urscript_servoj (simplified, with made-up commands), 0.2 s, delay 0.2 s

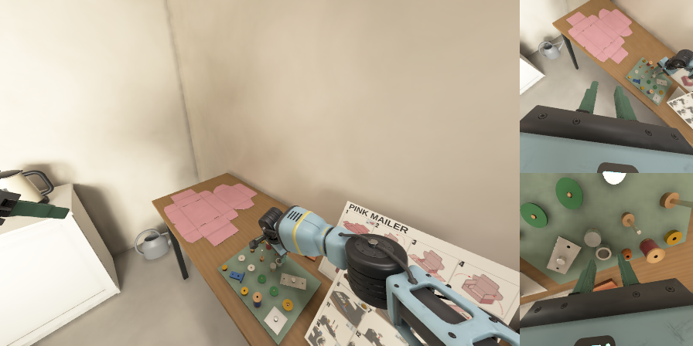R joints 85 -2 -102 40 -104 73 -77, 590 -68 855, 13 -17 -98, 83 56 1, 39. L joints 68 102 -31 129 -81 66 21, 375 406 1248, 67 -17 -73, -24 -97 0, 30. Torso joints 507. Base. Camera 119 1 1462, 89 2 -45, 2 -100 0
right: servoj([1.4845, -0.0370, -1.7729, 0.6923, -1.8215, 1.2813, -1.3410])
right: rq_move(166)
left: servoj([1.1931, 1.7876, -0.5460, 2.2588, -1.4207, 1.1440, 0.3673])
left: rq_move(185)
set_torso([0.507])
set_base([0.000, 0.000, 0.0000])

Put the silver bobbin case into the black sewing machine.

right: servoj([1.4662, -0.0384, -1.7780, 0.6795, -1.8271, 1.2633, -1.3459])
